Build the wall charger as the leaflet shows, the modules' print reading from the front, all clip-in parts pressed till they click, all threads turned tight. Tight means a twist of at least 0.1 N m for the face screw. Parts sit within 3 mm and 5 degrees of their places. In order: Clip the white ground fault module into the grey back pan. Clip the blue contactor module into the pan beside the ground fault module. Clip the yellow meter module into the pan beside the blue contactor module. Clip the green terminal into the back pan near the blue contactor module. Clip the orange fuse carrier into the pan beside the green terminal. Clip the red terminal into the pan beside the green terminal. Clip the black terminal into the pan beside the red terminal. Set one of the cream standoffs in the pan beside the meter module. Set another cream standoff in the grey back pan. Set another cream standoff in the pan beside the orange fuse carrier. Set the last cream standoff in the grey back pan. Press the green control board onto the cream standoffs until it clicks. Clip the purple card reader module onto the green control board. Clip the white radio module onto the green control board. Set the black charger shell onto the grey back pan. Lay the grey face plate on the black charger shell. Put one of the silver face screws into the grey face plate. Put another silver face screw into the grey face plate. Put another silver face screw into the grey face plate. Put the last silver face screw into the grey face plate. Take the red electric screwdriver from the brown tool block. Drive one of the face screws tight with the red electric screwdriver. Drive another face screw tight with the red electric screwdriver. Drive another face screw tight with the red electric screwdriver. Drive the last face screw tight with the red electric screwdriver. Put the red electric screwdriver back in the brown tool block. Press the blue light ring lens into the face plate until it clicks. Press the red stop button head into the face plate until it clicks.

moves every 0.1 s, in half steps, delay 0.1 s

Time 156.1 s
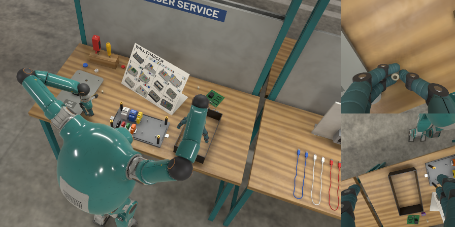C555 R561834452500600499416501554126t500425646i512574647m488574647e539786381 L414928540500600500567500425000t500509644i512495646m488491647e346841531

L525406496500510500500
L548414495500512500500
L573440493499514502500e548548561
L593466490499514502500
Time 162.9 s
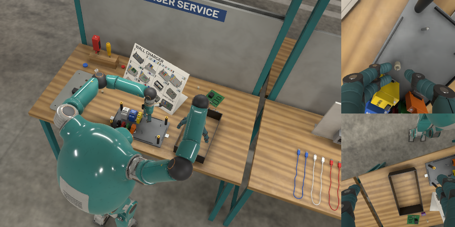C555 R561834452500600499416501554126t500425646i512574647m488574647e539786381 L505919532495600500522501402021t500519646i512482647m488482647e436862551

L482476588500484500500
L466494593501480498500
L445506584501478498500
L427508571501476498500
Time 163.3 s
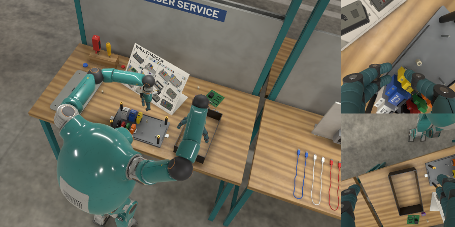C555 R561834452500600499416501554126t500425646i512574647m488574647e540786381 L501912548495600500532501405021t500519646i512482647m488482647e429858554

L414510559501474498500
L410510551501474498500
L409510548498472499500
L408508547498472499500
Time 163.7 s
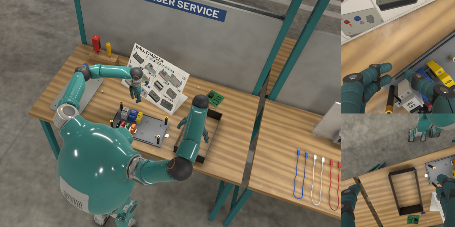C555 R561834452500600499416501554126t500425646i512574647m488574647e540786381 L483914562497600500550501413021t500519646i512482647m488482647e410858557

L406508546501472498500
L408508547501472498500
L408510547500474500500
L408510547500476500500
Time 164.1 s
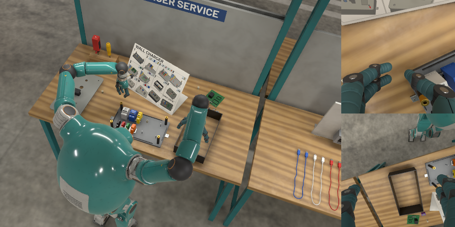C555 R561834452500600499416501554126t500425646i512574647m488574647e540786381 L462916572499600499567500426021t500519646i512482647m488482647e390857556

L408508547501478498500
L409508546501478498500
L414512542503482500500
L426516536502486501500
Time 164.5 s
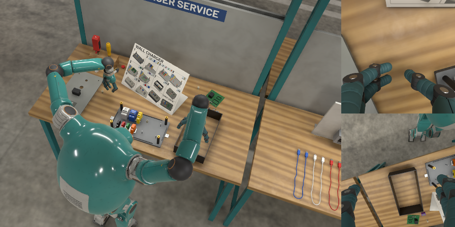C555 R561834452500600499416501554126t500425646i512574647m488574647e540786381 L441918582500600500579500439021t500519646i512482647m488482647e374854552

L448520525500492500500
L477524511500496500500
L495522504
hold
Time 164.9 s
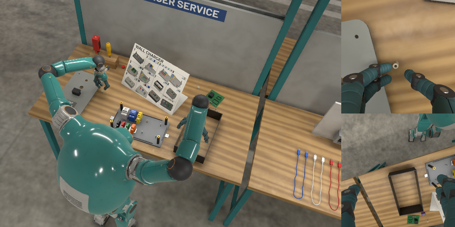C555 R561834452500600499416501554126t500425646i512574647m488574647e540786381 L430922587500600500584500445021t500519646i512482647m488482647e367853548

hold
hold
L498512496
L496524495
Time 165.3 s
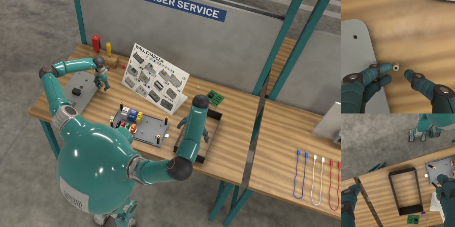C555 R561834452500600499416501554126t500425646i512574647m488574647e539786381 L430923588500600500584500445021t500519646i512482647m488482647e367854548

L496534495
L498538499
L500532500
L500520500
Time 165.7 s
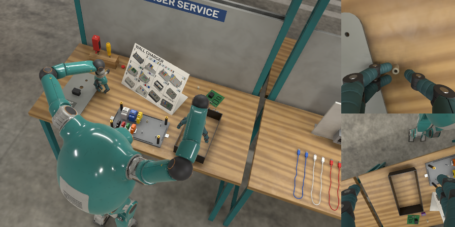C555 R561834452500600499416501554126t500425646i512574647m488574647e539786381 L429930587500600500584500445021t500519646i512482647m488482647e367856548

L500508500
hold
hold
Lt500494500i500505500m500505500
hold
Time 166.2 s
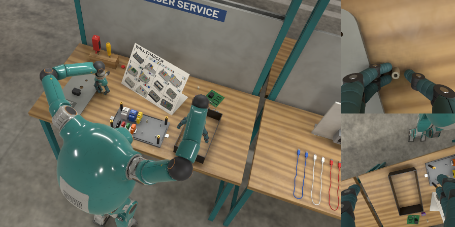C555 R561834452500600499416501554126t500425646i512574647m488574647e539786381 L429933587500600500584500445021t500519646i512482647m488482647e368858548

Lt500494500i500505500m500505500
Lt500494500i500505500m500505500
Lt500494500i500505500m500505500
Lt500494500i500505500m500505500
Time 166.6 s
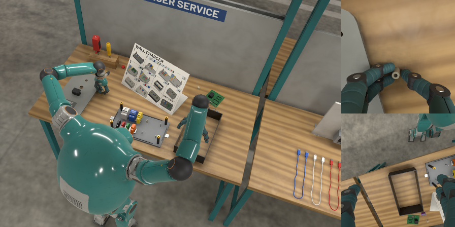C555 R561834452500600499416501554126t500425646i512574647m488574647e539786381 L429933587500600500584500445009t500512646i512487647m488487647e368858548

Lt500499500i500503500m500505500
Lt500500499i500501499m500506500
Lt500497499i500503499m500501500
Lt500492497i500505498m500502498
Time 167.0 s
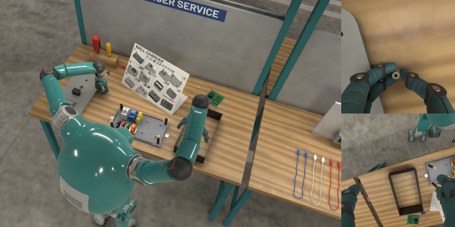C555 R561834452500600499416501554126t500425646i512574647m488574647e539786381 L429932587500600500584500445003t500510646i512489647m488491647e368858548

Lt500489496i500507498m500503498
Lt500489495i500509497m500506497
Lt500491496
Li500510496
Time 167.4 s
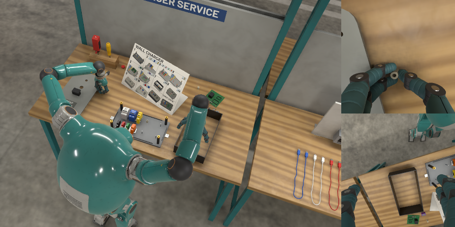C555 R561834452500600499416501554126t500425646i512574647m488574647e539786381 L429932587500600500584500445000t500507645i512489647m488493646e368858548

L503490500i500511496m500503499
L506472499
L526460491501504498500
L558458480498510499500
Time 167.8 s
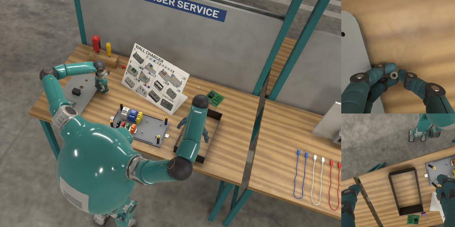C555 R561834452500600499416501554126t500425646i512574647m488574647e539786381 L430930587500600500584500445000t500507645i512489647m488494646e368857548

L585466470498514499500
L599478467500516500500
L603488465500518500500
L604492464500520500500
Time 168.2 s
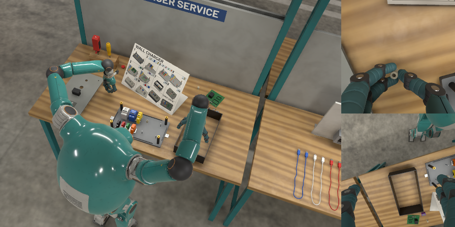C555 R561834452500600499416501554126t500425646i512574647m488574647e539786381 L446923581501600500578500437000t500507645i512489647m488494646e378858553

L602492464500522500500
L602492464500524500500
L599492460500524500500
L600492453501524498500
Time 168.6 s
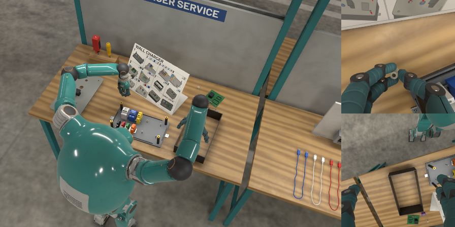C555 R561834452500600499416501554126t500425646i512574647m488574647e539786381 L469921573500600500566500425000t500507645i512489647m488494646e397861557

L594492444501526498500
L587492437501526498500
L581490430500524500500
L576492424500524500500t500493497i500511495
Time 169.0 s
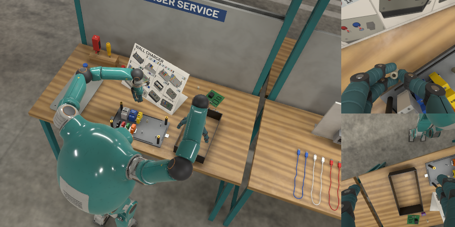C555 R561834452500600499416501554126t500425646i512574647m488574647e539786381 L490919562501600500551500414000t500507645i512489647m488494646e416862556

L574492420500524500500
L574492417500522500500
L572492419501520498500
L572492419501518498500
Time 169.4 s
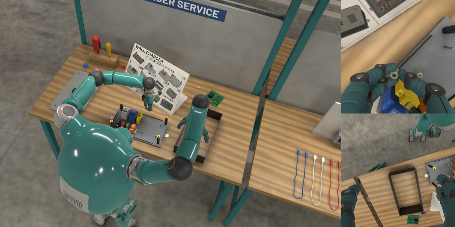C555 R561834452500600499416501554126t500425646i512574647m488574647e539786381 L507917544500600500534500406000t500507645i512490647m488494646e433862552

L569494424498514499500
L561498431498512499500
L543508450500510500500
L523518475
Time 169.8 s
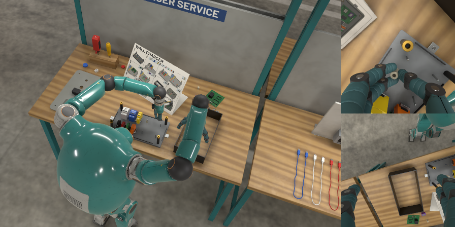C555 R561834452500600499416501554126t500425646i512574647m488574647e539786381 L523916528501600500523500403000t500507645i512490647m488494646e450861544

L507518493
hold
L500502500
hold
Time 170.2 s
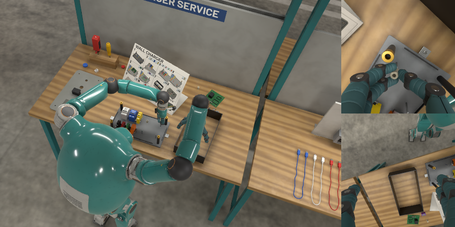C555 R561834452500600499416501554126t500425646i512574647m488574647e539786381 L526919524500600500521500402000t500507645i512490647m488494646e453862541

hold
L500502500
L498506499503500502500
L500508497505502503500
L501508496506502502500
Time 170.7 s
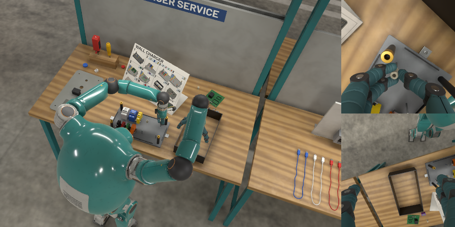C555 R561834452500600499416501554126t500425646i512574647m488574647e539786381 L526920524500600502521502402000t500507645i512490647m488494646e453862541

L501508496506500502500
L500508497506500502500
L500508500505500503500
L500510500
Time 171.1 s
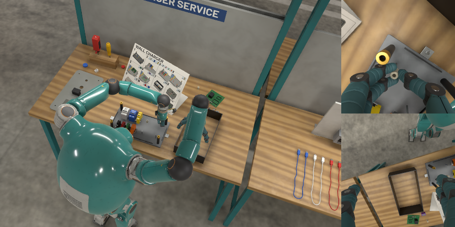C555 R561834452500600499416501554126t500425646i512574647m488574647e539786381 L526922524498600506520506402000t500507645i512490647m488494646e455862540

L500512500
L500512500
L500512500t500494498m500501500
L500510500t500495498i500509496m500499500
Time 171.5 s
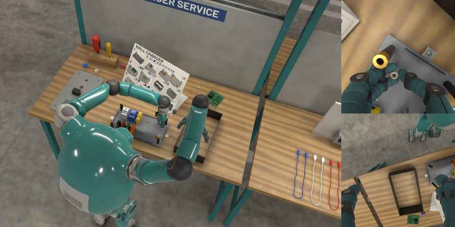C555 R561834452500600499416501554126t500425646i512574647m488574647e539786381 L526924524497600506520507402000t500507645i512490647m488494646e456863539

L500510500m500500499
L500512500
L500512500m500501500
L500512500
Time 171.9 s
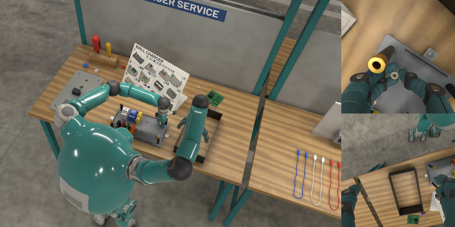C555 R561834452500600499416501554126t500425646i512574647m488574647e539786381 L526927524497600506520507402000t500507646i512490647m488493646e456864539

L500512500
L500510500
L500510500
L500510500
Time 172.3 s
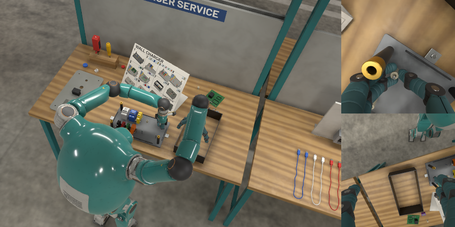C555 R561834452500600499416501554126t500425646i512574647m488574647e539786381 L526929524497600506520507402000t500507646i512490647m488493646e456866538

L500508500
hold
hold
Lt500497499i500505498
Lt500501500i500501500m500501500
